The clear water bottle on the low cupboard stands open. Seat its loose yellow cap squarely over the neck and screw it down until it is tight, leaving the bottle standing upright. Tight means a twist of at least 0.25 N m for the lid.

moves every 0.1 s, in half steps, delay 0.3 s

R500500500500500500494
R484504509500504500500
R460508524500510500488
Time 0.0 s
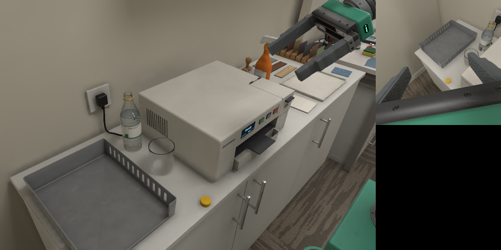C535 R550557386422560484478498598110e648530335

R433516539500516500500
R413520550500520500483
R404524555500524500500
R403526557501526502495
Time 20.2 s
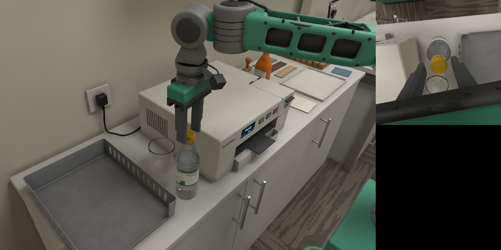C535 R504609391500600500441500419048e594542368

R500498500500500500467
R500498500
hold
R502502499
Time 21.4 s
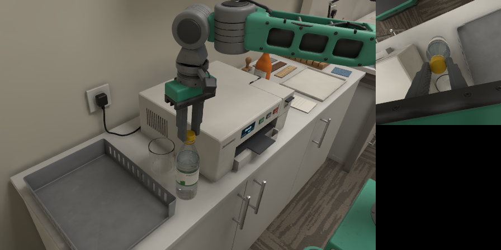C535 R504609391499600500410500457030e594542368

R500526500500614500500
R500528500500614500500
R498528501500614500500
R498530501500614500500
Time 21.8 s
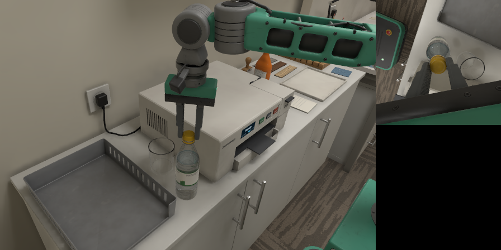C535 R504609391500600500406499534030e594542368

R498532501500616500500
R498532501500616500500
R498534501500616500500
R498536501499616498500
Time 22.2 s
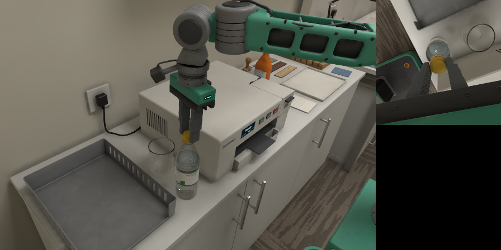C535 R504609391500600500459500591030e594542368

R499538503499614498500
R499538503499614498500
R499540503499612498500
R499540503499614498500
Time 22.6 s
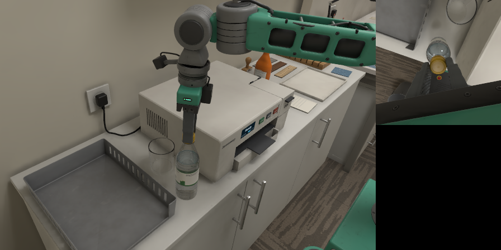C535 R504609390499600500538500593030e594542368

R498540501499614498500
R498542501497616499500
R499542503497614499500
R499540504497616499500
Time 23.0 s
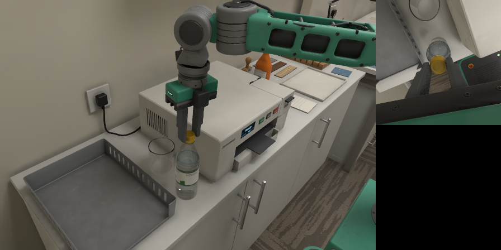C535 R504610390499600501592501538030e594542367

R499540503497614499500
R501540502497616499500
R503540501497616497500
R500540500497614497500
